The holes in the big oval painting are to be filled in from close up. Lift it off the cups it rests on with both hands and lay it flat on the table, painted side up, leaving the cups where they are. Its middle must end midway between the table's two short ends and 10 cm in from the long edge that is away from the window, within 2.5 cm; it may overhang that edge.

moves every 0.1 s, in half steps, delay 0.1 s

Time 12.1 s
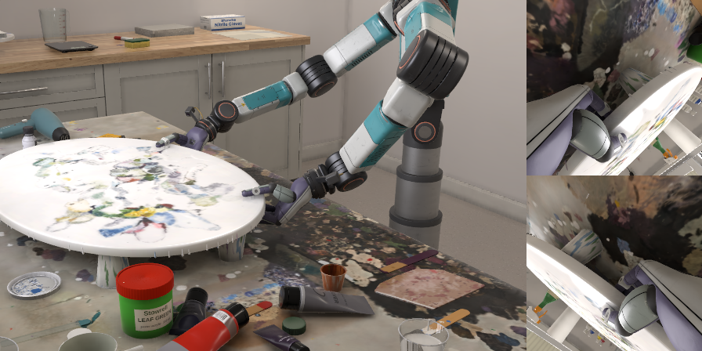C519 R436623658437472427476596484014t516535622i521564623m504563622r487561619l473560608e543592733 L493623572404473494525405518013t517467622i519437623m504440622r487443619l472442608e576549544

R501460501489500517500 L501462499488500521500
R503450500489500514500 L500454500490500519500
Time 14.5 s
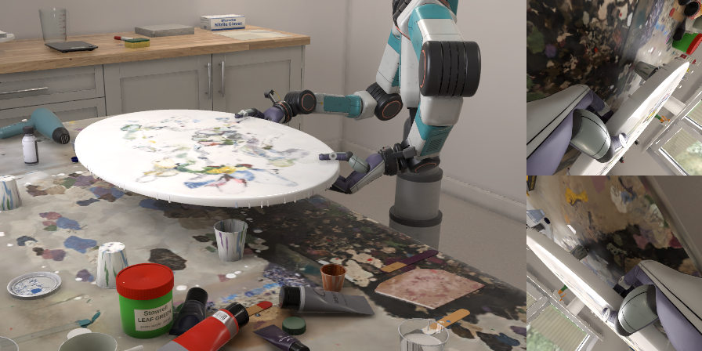C519 R490612687433462436465592483015t516535622i521566623m504564622r487561619l473560608e605613762 L538612595407463507538410521015t517467622i522435623m504439623r487443619l472442608e587552543

R597504544496506507500t499530484r500498500e612480525 L575512534499506510500t495469484i498521494
R595508545496506507500 L575516537499504510500
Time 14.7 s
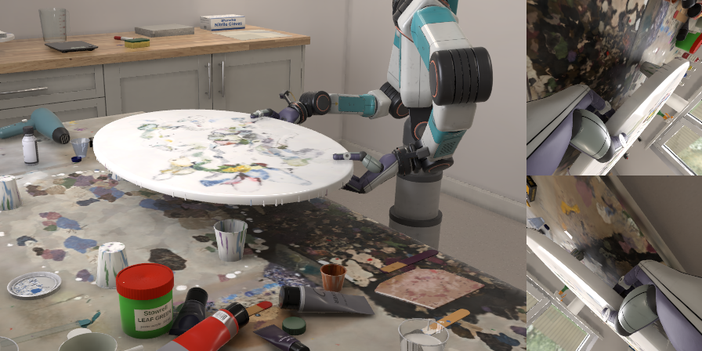C519 R500613692432462438464592483015t516535622i521566623m504564623r487561619l473560608e617611765 L546613598408463509538410520015t517467622i523435623m504439623r487443619l472442608e594556544

R593512545494506506500 L576518540497504509500i497523493
R583524544494504506500t499530484m501488496r500496499 L571530541499504507500
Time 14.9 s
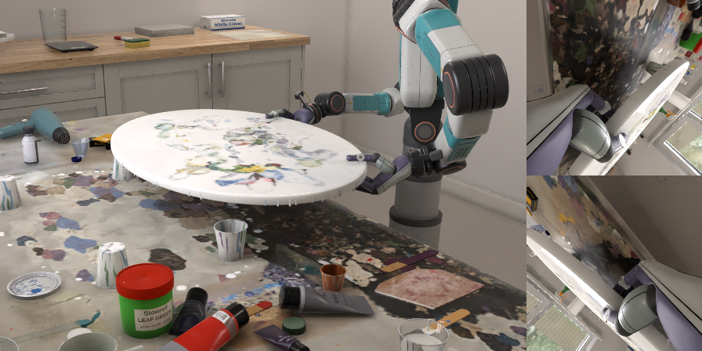C519 R511615697430462439464592484015t516535622i521566623m504564623r487561619l473560608e627607768 L554615602408462511539410519015t517466621i522434623m504439623r487443619l472442608e602560546

R571540539 L564544540
R551552530496502507500 L547556532
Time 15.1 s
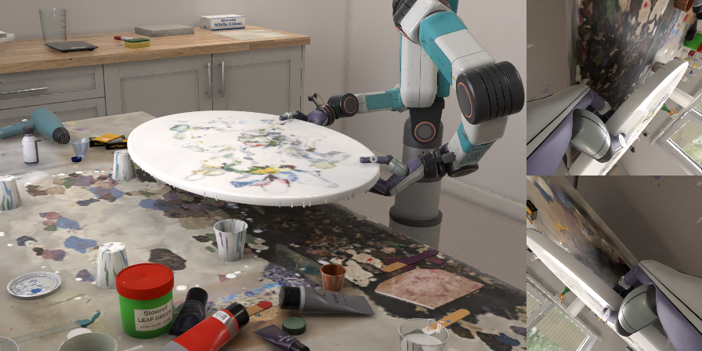C519 R519619702430462440464592484015t516535622i521566623m504564623r487561619l473560608e633601774 L561619607408462512539410518015t516466621i521434623m504438623r487443620l472442608e610565549

R534558519 L531562522
R517556508 L516560513
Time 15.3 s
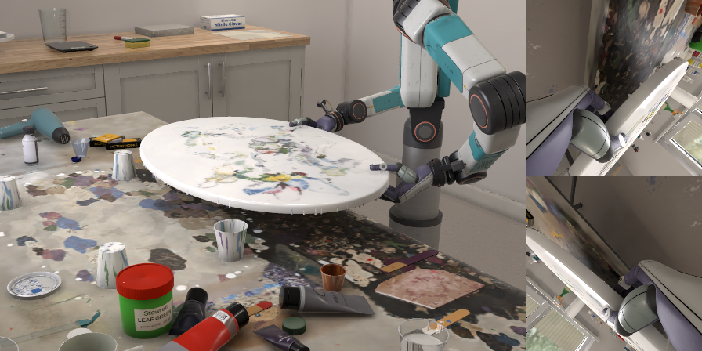C519 R523624704430462440464592484015t516535622i521566623m504564623r487561619l473560608e634599776 L565624609408462512540410518015t516466621i521434623m504438623r487443620l472442608e613568551

R506550503 L506552506499500507500
R500540500 L500542503
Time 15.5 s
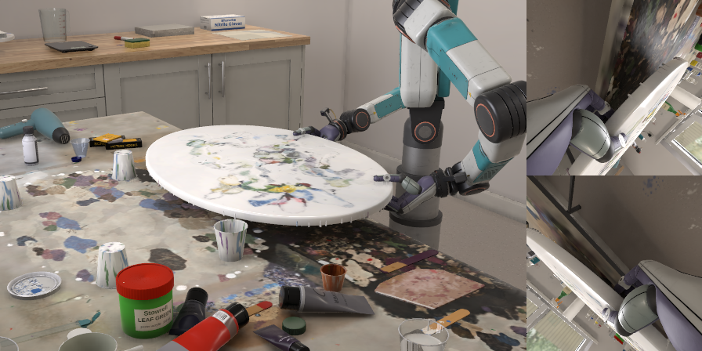C519 R526632706430462440463592485015t516535622i521566623m504564623r487561619l473560608e632598778 L567632611408462512540410518015t516466621i521434623m504438623r487443620l472442608e617574556

R500530497 L500534500
R500522497t498530484r501496499 L500524500
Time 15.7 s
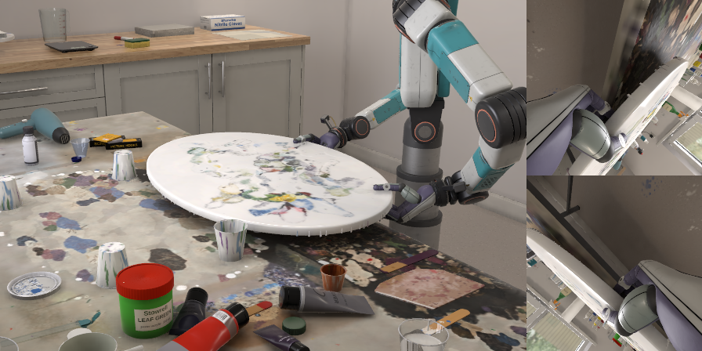C519 R525637706430462440463592484015t516535622i521566623m504564623r487561619l473560608e630599778 L567637611408462512540410518015t516466621i521434623m504438623r487443620l472442608e618577558

R500514497496502504500 L500518500500500506500
R501510499497502503500 L499512501
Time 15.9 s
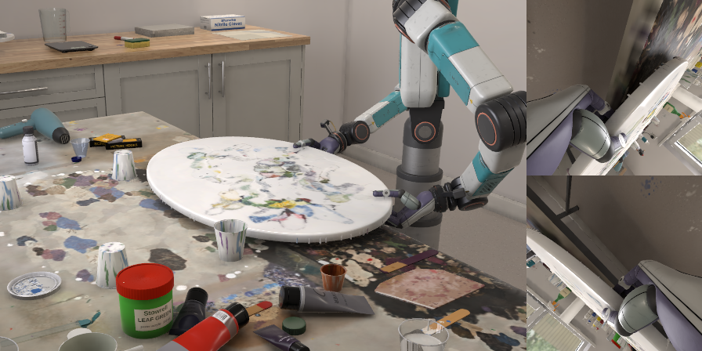C519 R525640706430462440463592484015t516535622i521566623m504564623r487561619l473560608e629600778 L568640611408462512540410518015t516466621i521434623m504438623r487443620l472442608e618578558

R501506499499500501500 L500508500501500504500
R501504499499500499500 L501506501501500501500
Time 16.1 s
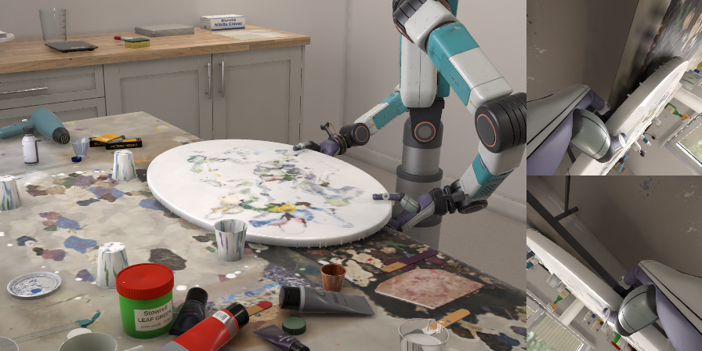C519 R526641706429463440464592485015t516535622i521566623m504564623r487561619l473560608e629600778 L567641611408463512539410518015t516466621i521434623m504438623r487443620l472442608e618578559

R501504499499500499500 L501504501501500501500
R501502499499500499500 L500502500501500501500t495470484i499524493
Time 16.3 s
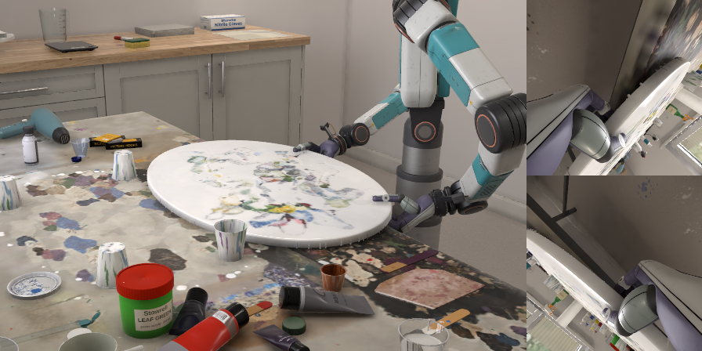C519 R526642706428464440466593485014t516535622i521565623m504564623r487561619l473560608e629600778 L568642611408464512538409517015t516466621i521434623m504438623r487443620l472442608e618578559

R501500499499500499500 L499500501501500499500
R501498499500502500500
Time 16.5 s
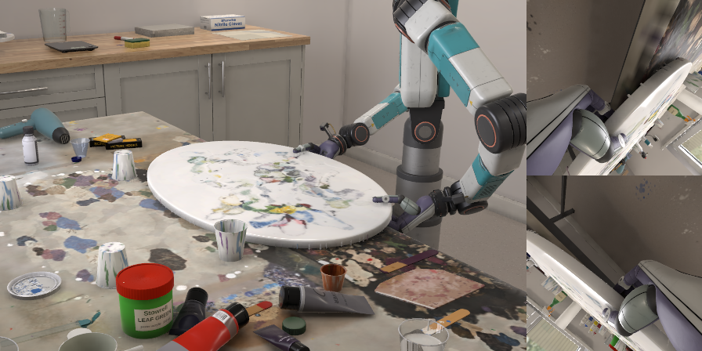C519 R526642706428466440468593485014t515535622i521565623m504564623r487561619l473560608e629600778 L568643611407465512537408516015t515466621i522435623m504439623r487442620l472442608e618578558

hold
L500498500
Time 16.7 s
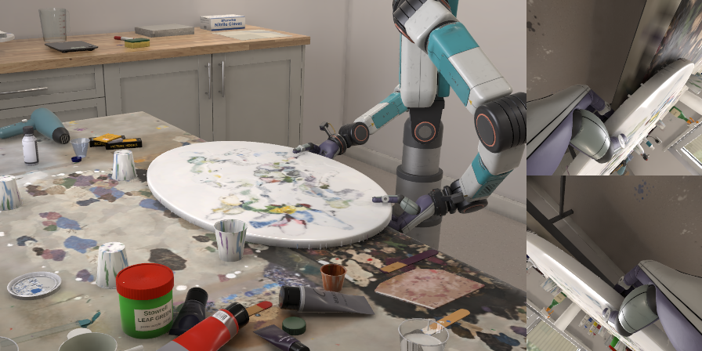C519 R526642706427466440468594486014t515535622i521565623m504564623r487561619l473560608e630600777 L567643611407466512536408516014t515467621i522436623m504439623r487443620l472442608e618578558

Rt498529485m501488495
R501500499t499524489i500483496m501490497r500496499 L501500501499498501500t499475489i499518495m501508497
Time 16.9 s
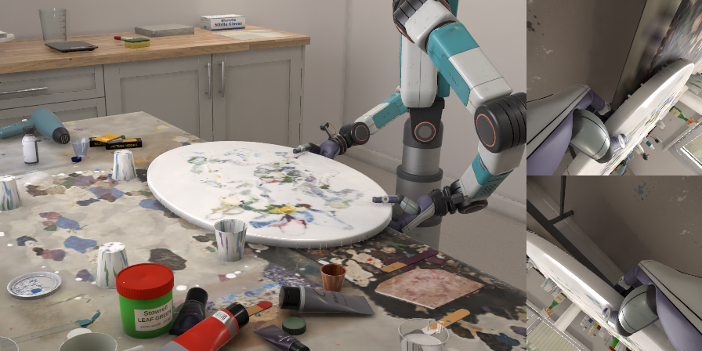C519 R526642706427466440468594486014t515535622i521565623m504564623r487561619l473560608e630600777 L568643611407466512536408515014t515467621i522436623m504439623r487443620l472442608e618578558

Rt499510497i500494499m500496499r500499500 Lt498490497i500507499m500503499r500501500
Rt500500499i499500500m499500500r500501500 Lt500501500i500499500m500499500r500499500
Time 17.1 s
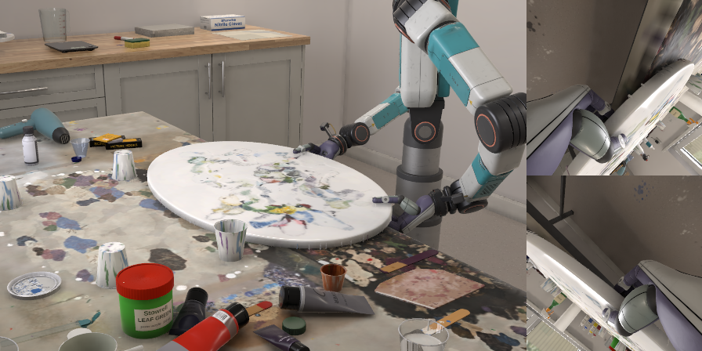C519 R526643706427466440468594486015t516534622i522565623m504564623r487561620l473560608e630600777 L568643611407466511535408516015t516467622i522436623m504439623r487443620l472442608e618578559

Rt500500499i499501500m500501500l500501500 Ll500499500
Ri500501500m500501500r500501500l500502500 Lm500499500r500499500l500498500
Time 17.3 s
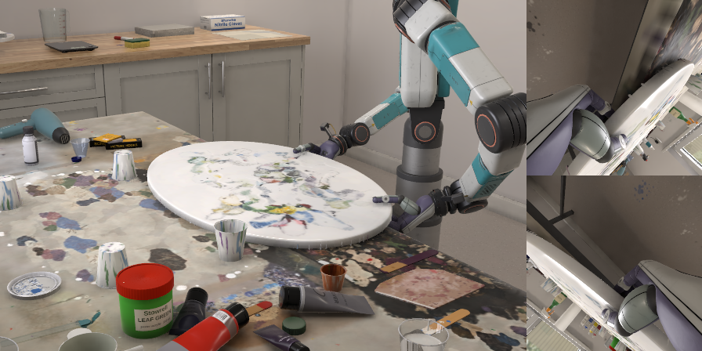C519 R526642706427466440468594486018t516533622i521567623m504565623r487563620l473561608e630600777 L568643611407466511536408516018t516469622i522433623m504437623r487441620l472442608e618578559

Rt499500500i500501500m500501500r500501500l500502500 Lt499501500i499500500r500499500
Rt500498500i500504500m500502499r500503500l500504500 Lt499503500i500499500m500498500r500497500l500497500
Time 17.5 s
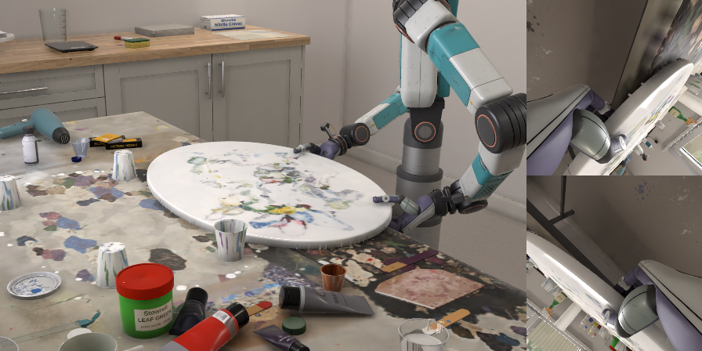C519 R526642706428466440467593486019t516533622i521568623m504567624r487564620l473562608e630600777 L568643611407465511536408516019t516469622i522433623m504436623r487441620l472440608e618578559

Rt500493500i500508500m500505499r500505499l500506500 Lt499506500i500496500m500495500r501495500l500493500
Rt500493500i500506499m500504499r500506499l501505500 Lt500505500i500496499m500494499r500490500l500491500
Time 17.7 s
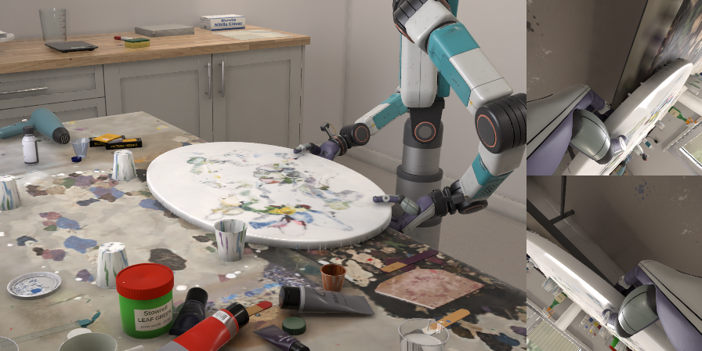C519 R526642706428466440467593486025t515531622i521573624m504570623r487567620l473565608e630600777 L568643611407465511536408516025t515471622i522430624m504433623r487438620l472437608e619578559

Ri500501498m500502499r501504499l500505500 Lt500502500i499498499r501490499l500492500
Ri500497499l499504500 Li499500498r500494499
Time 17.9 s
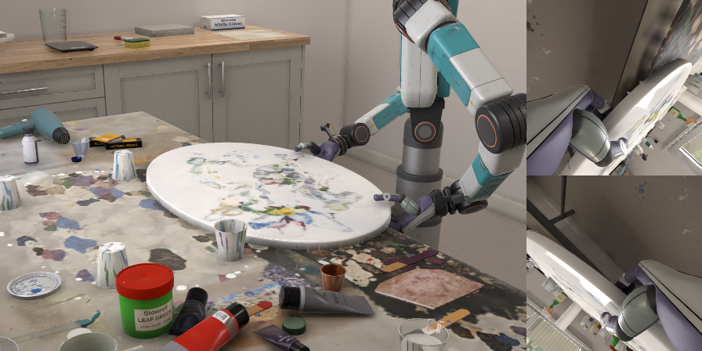C519 R526642706428465440467593486032t515527622i521575623m504572623r487570619l473568608e630600777 L568643611407465511536408516030t515474622i521427624m504430622r488431620l472431608e619578559

Ri500496500r500499500l499504500 Lm500501500r500500499
Ri500496501 Lr500502500
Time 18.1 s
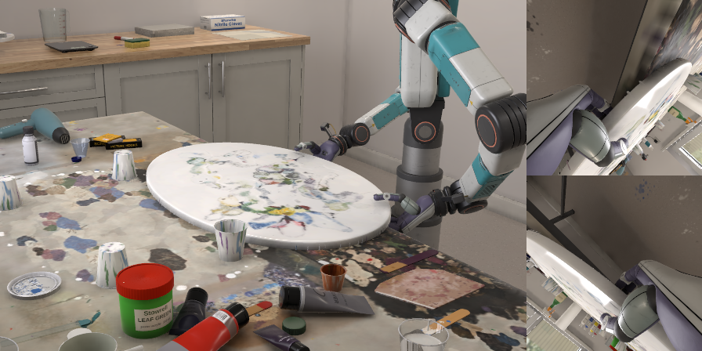C519 R526642706428465440467593486031t515526622i521573622m504572622r488571619l473571608e630600777 L568643611407465511536408516030t515474622i521427623m504430622r488429619l472430608e619578559

Rm500499500
Ri500496500m500498501 Li500501499
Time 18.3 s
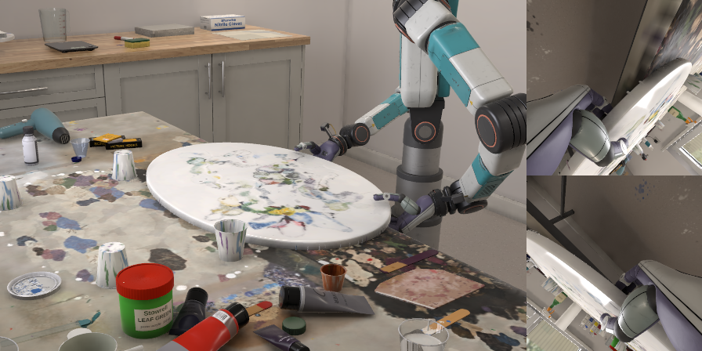C519 R526642706428466440467593486031t515526622i521572623m504572622r487569619l472572608e630600777 L568643611407465511536408516030t515473622i521427622m504430623r488431619l472429608e618578559

Ri500496500m500497501 Li500502500
Ri500495499 Li500503500
L500498500
hold
